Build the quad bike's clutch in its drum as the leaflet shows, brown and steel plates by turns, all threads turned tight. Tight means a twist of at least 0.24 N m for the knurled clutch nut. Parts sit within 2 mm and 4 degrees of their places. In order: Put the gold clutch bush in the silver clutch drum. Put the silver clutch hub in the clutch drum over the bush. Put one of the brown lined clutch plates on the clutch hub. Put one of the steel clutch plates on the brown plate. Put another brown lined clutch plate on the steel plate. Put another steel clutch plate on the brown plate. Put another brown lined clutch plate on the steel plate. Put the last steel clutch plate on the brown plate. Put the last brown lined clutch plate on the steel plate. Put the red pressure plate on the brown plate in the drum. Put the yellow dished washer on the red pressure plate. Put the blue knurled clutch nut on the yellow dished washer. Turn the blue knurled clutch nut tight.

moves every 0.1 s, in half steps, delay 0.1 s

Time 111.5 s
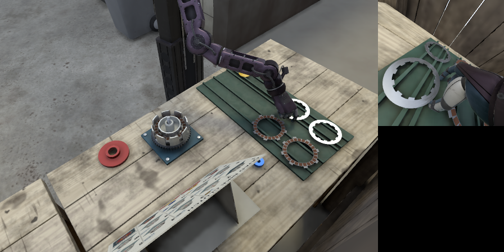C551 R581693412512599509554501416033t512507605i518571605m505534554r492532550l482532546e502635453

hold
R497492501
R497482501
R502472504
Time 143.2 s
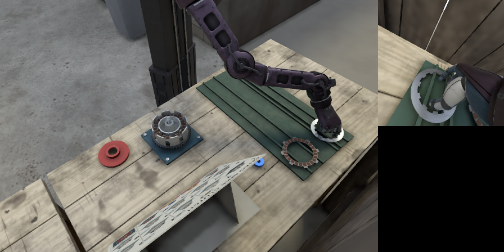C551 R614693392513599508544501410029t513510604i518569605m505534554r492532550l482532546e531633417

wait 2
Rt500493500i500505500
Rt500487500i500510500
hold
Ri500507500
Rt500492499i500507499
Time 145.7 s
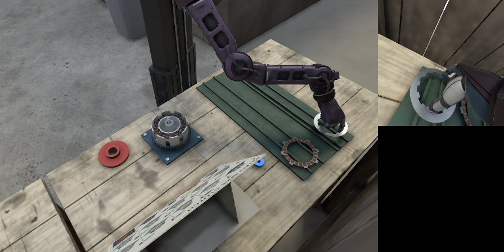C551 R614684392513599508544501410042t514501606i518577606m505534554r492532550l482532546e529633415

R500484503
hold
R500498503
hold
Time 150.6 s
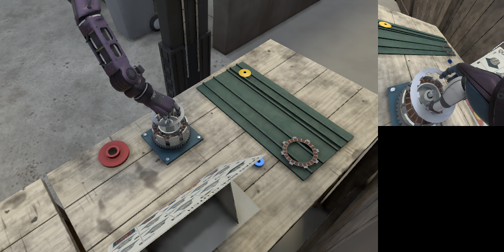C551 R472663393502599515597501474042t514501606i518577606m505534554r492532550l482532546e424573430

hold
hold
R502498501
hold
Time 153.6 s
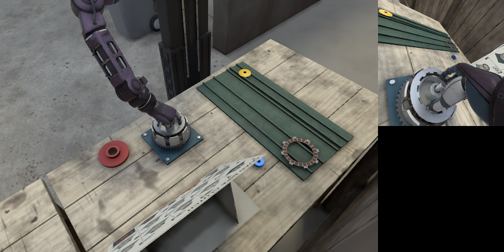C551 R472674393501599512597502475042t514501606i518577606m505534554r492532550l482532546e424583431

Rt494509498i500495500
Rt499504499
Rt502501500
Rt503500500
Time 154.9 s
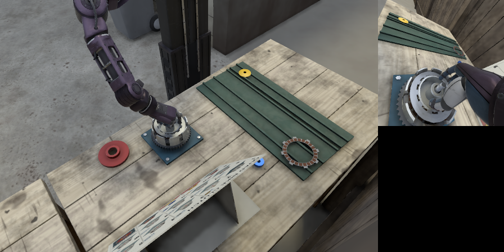C551 R472674393499599514600501495030t513511604i518573606m505534554r492532550l482532546e425588431

R502500501503482499500
hold
hold
hold
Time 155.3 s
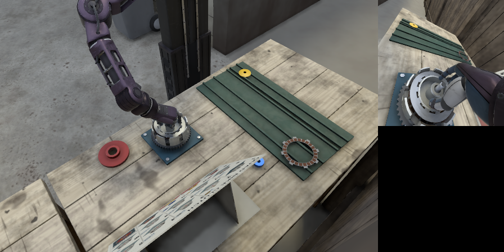C551 R472674393498599515600501506030t513511604i518573606m505534554r492532550l482532546e427592430

hold
Rt500494501
Rt500485501
Rt500483500
Rt500484498
Rt500490498
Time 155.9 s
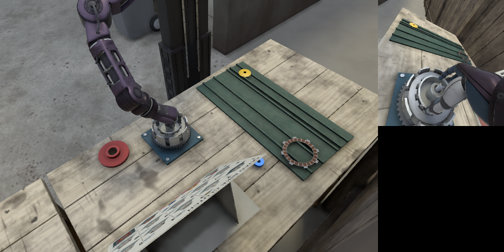C551 R472674393498599515600501506046t513495605i518573606m505534554r492532550l482532546e427592430

hold
hold
hold
hold
R504468501
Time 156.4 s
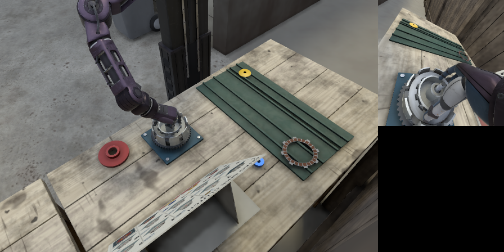C551 R472674393498599515600501506053t513488603i518573606m505534554r492532550l482532546e427592430

R504436501
R503408499
R506400496
R514396486500500500500
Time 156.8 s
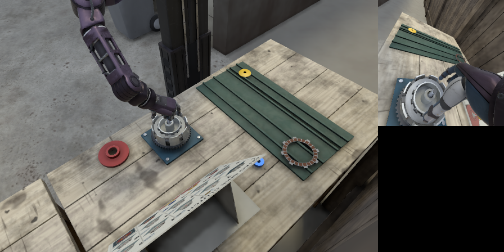C551 R472661393498599515600501506053t513488603i518573606m505534554r492532550l482532546e425582430

R521400478
R531406465
R539416455
R549430442
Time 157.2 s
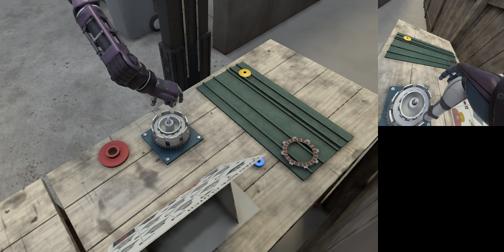C551 R477642387498599514600501506053t513488603i518573606m505534554r492532550l482532546e425573430

R551446434e548602465
R549474442e559578459
R542494454e552536465
R526506478
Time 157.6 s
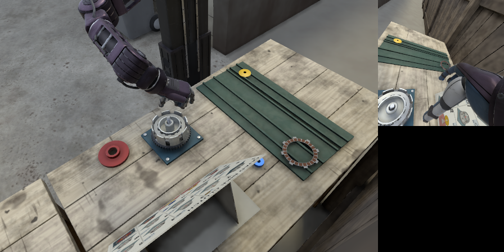C551 R486633375498599515600501506053t513488603i518573606m505534554r492532550l482532546e432589424

hold
R501500503
hold
hold
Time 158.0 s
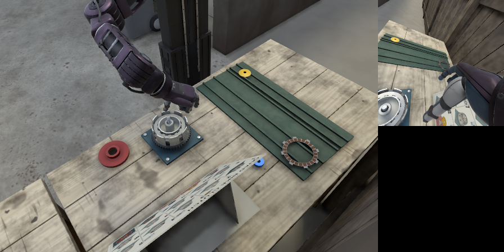C551 R488634373498599515600501506053t513488603i518573606m505534554r492532550l482532546e436590422

R501504503
R501514503e500514500
R501530503e500532500
R501546503e503548499
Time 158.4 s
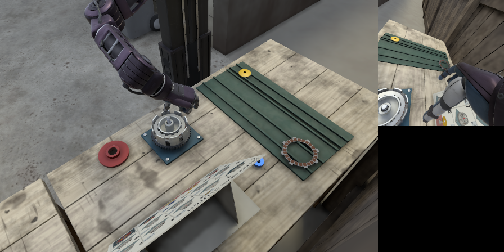C551 R488636373498599515600501506053t513488603i518573606m505534554r492532550l482532546e436591422

R502552501e502548501
R501550503e502544501
R501536503e500536500
R503534503e500536500
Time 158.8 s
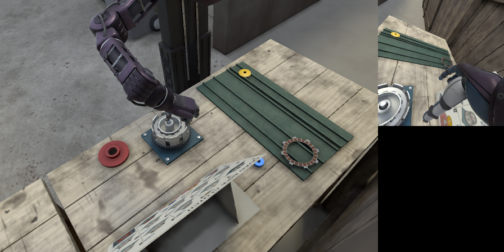C551 R487646373498599515600501506053t513488603i518573606m505534554r492532550l482532546e436600422

R501536503e501538498
R502538501e501540498
R502540501e500544500
R501542503e500546500
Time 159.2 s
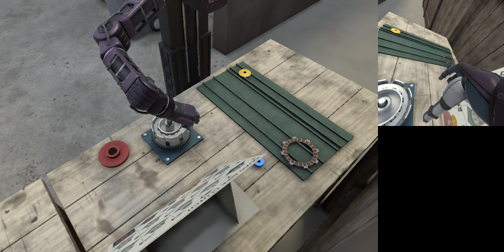C551 R488653373498599515600501506053t513488603i518573606m505534554r492532550l482532546e436607422

R501534503e500542500
R501518503e500528500
hold
hold
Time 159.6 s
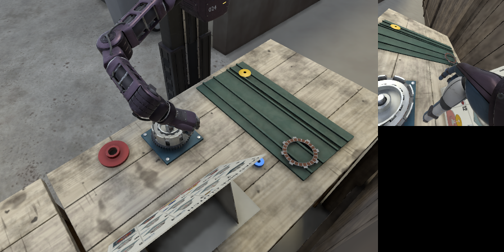C551 R488659373498599515600501506053t513488603i518573606m505534554r492532550l482532546e436615422

hold
hold
R510492502500512500500
R521482502500524500500e489482502
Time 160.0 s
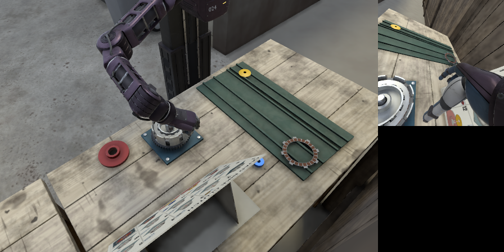C551 R488659373498599515600501505053t513488603i518573606m505534554r492532550l482532546e436615422

R545476500500534500500e490480503
R568480501500536500500
R595488498500538500500
R610496498500536500500
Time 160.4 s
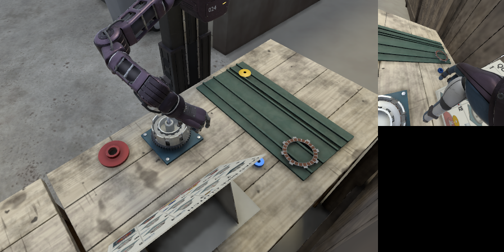C551 R498655373501599515599501483053t513488603i518573606m505534554r492532550l482532546e435613422

R617502496498534499500
R618506499498532499500
R616512500498530499500
R617514498500530500500
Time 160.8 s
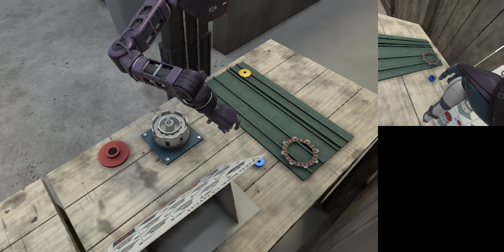C551 R520656372504599514592502461053t513488603i518573606m505534554r492532550l482532546e445619417

R615520497500528500500
R612522499498526499500
R612528499498526499500
R611532500498528499500
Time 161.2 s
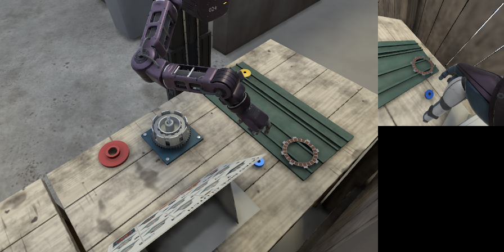C551 R543660371507599513583501445053t513488603i518573606m505534554r492532550l482532546e461625412

R610536500500530500500
R608542499498530499500
R603550499498532499500
R599558500497534501500
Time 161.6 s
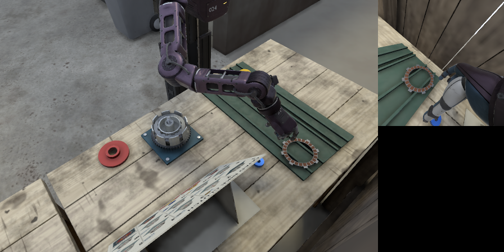C551 R565667370510599512571501429053t513488603i518573606m505534554r492532550l482532546e481630411

R588568500499536502500
R575576501499538502500
R546572503498534499500
R523558502498526499500
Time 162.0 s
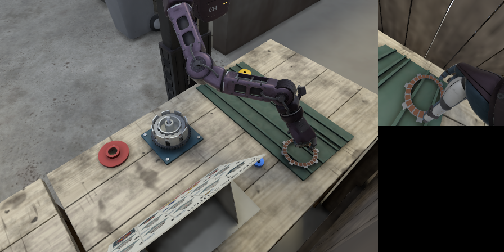C551 R582680370512599510551502414053t513488603i518573606m505534554r492532550l482532546e502635416

R504536501
R499516502499506502500
hold
hold
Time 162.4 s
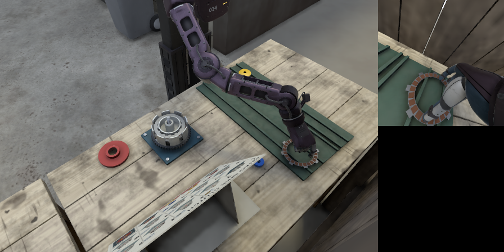C551 R583686369513599508543502410053t513488603i518573606m505534554r492532550l482532546e507637419

hold
hold
hold
R498500506
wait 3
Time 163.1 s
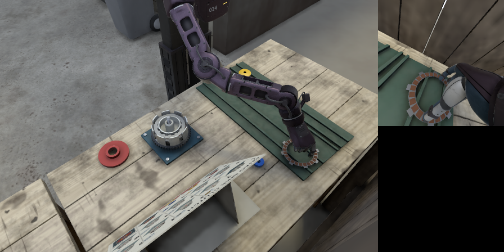C551 R583687370513599508543502410053t513488603i518573606m505534554r492532550l482532546e507638419

Rt500511502
Rt500519502
Rt500519502
Rt500512500
hold
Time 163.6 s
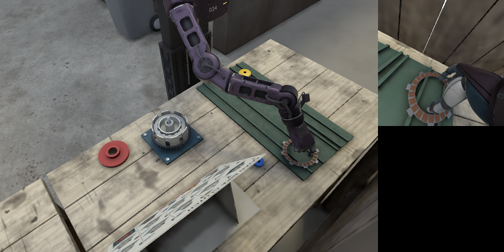C551 R583687370513599508543502410037t513504605i518573606m505534554r492532550l482532546e507638419

hold
hold
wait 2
R499510502498514499500
R499524502498526499500
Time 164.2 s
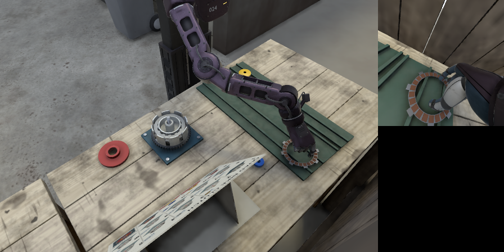C551 R583687370513599508543501410032t513509605i518573606m505534554r492532550l482532546e507638419

R501528503498522499500
R501522503
R499514502500502500500
R499508504
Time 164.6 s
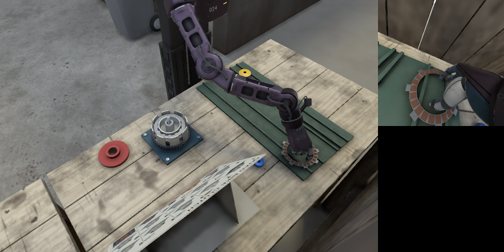C551 R583692370514599505532501405032t513509605i518573606m505534554r492532550l482532546e509640422

R500504504
hold
hold
hold
Rt500491500i500506499
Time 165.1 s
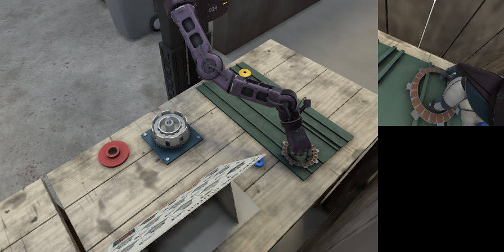C551 R583693370514599506532501405032t513509605i518573606m505534554r492532550l482532546e510640422

Rt500487500i500508499
Rt500489500i500508499
hold
Rt500491499i500507499
Rt499487498i500509499
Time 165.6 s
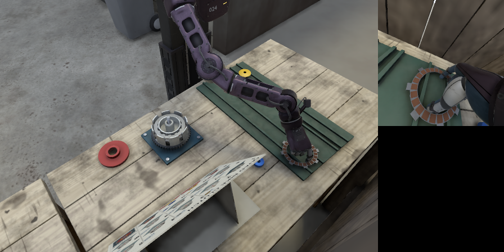C551 R583693370514599506532501405042t513501605i518577606m505534554r492532550l482532546e510640422

Rt499485496i500511498
Rt499487497i500515497
Rt500494498i500516496
Rt502500498i501514496
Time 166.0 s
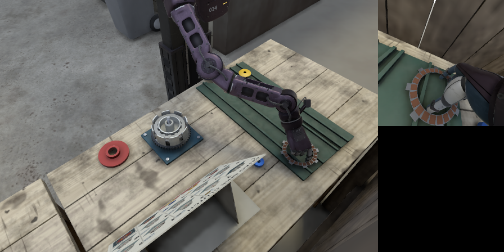C551 R583693370514599506532501405043t513500606i517577607m505534554r492532550l482532546e510640422

hold
Rt499489498i501507498
Rt498483498i501507498
R501484503t496478496
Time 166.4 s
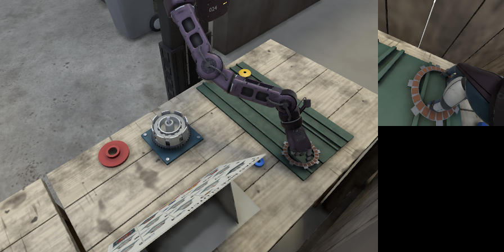C551 R583693370514599506532501405042t514505605i518584606m505534554r492532550l482532546e510640422

R501460503t497476493i501507498
R499454502i501507498
R499472502t500484495i501507498
hold
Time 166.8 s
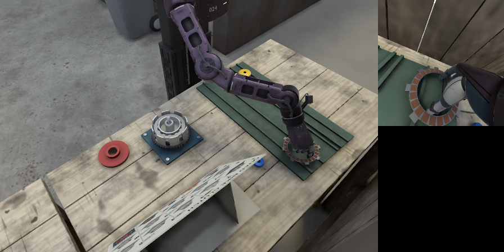C551 R583687370514599506532501405046t511496605i518575608m505534554r492532550l482532546e508639421

R501498503
hold
R500496504
R499488502e499488497
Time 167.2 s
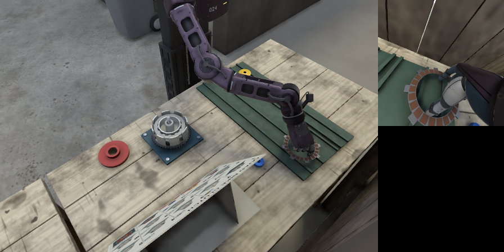C551 R583687370514599506532501405046t512495605i518573608m505534554r492532550l482532546e508638420

R499476502e499474497
R501458503e499460497
R500446504e499454497
R500440504e499450497
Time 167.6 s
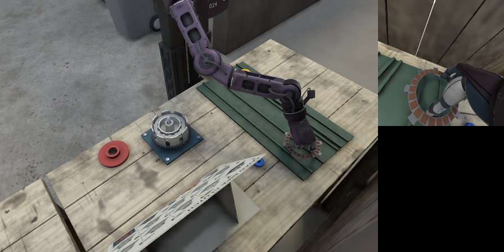C551 R583681370514599506532501405046t512495605i518573608m505534554r492532550l482532546e508634420

R499448502e500452500
R501452503e500454500
R501456503e500456500
R501456503e500458500
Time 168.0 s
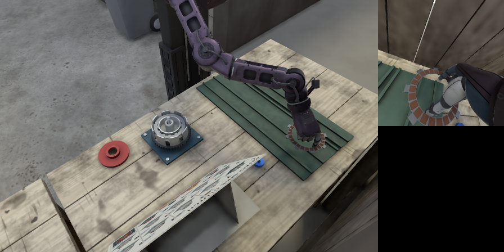C551 R583671370514599506532501405046t512495605i518573608m505534554r492532550l482532546e508625420

R499458502e500458500
R500460504e499458502
R500466504e503458503
hold
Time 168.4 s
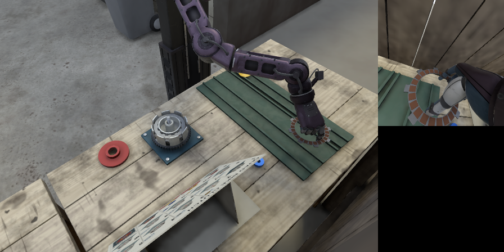C551 R583663370514599506532501405046t512495605i518573608m505534554r492532550l482532546e508616420

hold
hold
hold
hold
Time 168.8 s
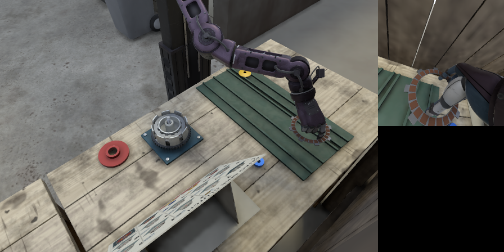C551 R583662370514599506532501405046t512495605i518573608m505534554r492532550l482532546e508613420

hold
R494468504500488500500
R485442505500476500500
R463424507500466500500
R441424514502462501500
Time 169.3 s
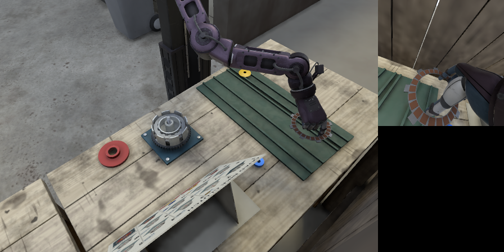C551 R582657370513599507539501408046t512495605i518573608m505534554r492532550l482532546e505612418

R420430518502462501500
R406438521502462501500
R397452522501464503500
R392460524501464503500
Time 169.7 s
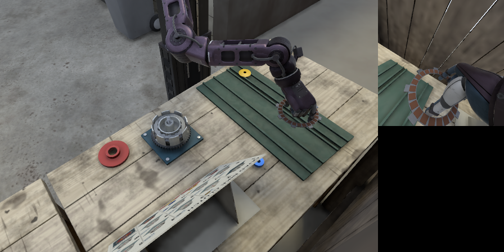C551 R568643373511599510560501420046t512495605i518573608m505534554r492532550l482532546e486609413

R391470526502466501500e383470502
R387476525502468501500
R387482525502470501500
R387488527501470503500
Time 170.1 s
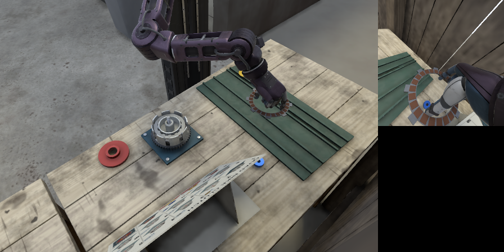C551 R546637377508599512577502436046t512495605i518573608m505534554r492532550l482532546e463604413

R385494526501470503500
R385500526502470501500
R385504526502472501500
R387508525502472501500
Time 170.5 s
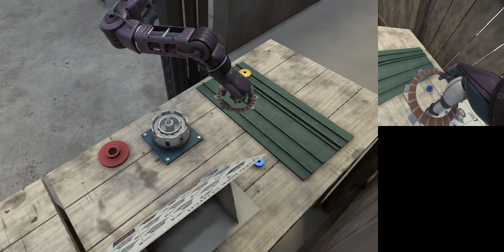C551 R523636382505599513588502453046t512495605i518573608m505534554r492532550l482532546e443596419

R388514523501470503500
R390522524501468503500
R390528524501468503500
R392536522502468501500
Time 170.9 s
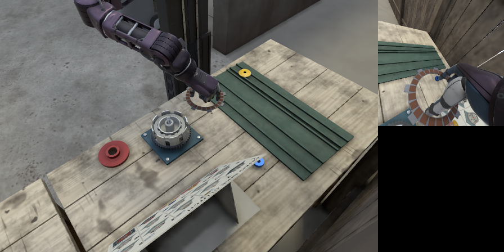C551 R501639387501599514596503471046t512495605i518573608m505534554r492532550l482532546e428583427

R397546522502466501500
R407556519499462502500
R421568516499460502500
R438574515499460502500
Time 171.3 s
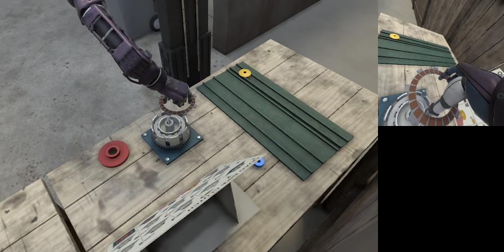C551 R480647391497599514600504494046t512495605i518573608m505534554r492532550l482532546e424574431

R461572511501466503500
R483558506499474502500
R497534503499486502500
hold
